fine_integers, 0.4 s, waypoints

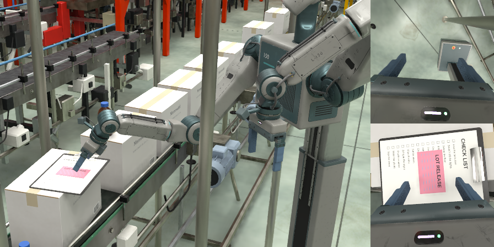R 796 -290 315, 42 -32 -85, -62 -79 0, 98. L 450 379 581, 0 0 -100, 0 -100 0, 110. Camera 1172 1369 1178, -40 -83 -39, -90 42 3
79647,-28973,31493,27049,-9379,7710,9769,44972,37904,58138,31411,3,-20,11000

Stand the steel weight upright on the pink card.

78374,-27924,32093,26900,-9392,7695,9769,45050,37893,58110,31420,4,-6,11000
